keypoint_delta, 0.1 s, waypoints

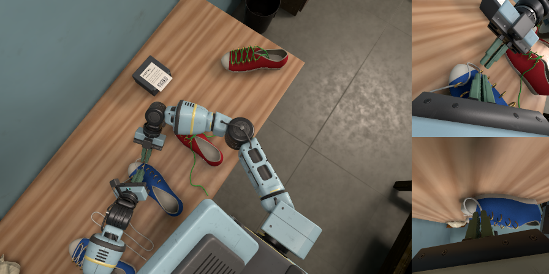R -230 1114 122, -29 62 -73, 95 10 -30, 6. L -242 1099 65, 15 67 73, 97 -24 2, 3. Base. Camera 1175, 1 98 19, 100 -1 0

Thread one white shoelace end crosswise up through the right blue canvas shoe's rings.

R500468473488515520506519513 L501488487490501502499499501 B500500500
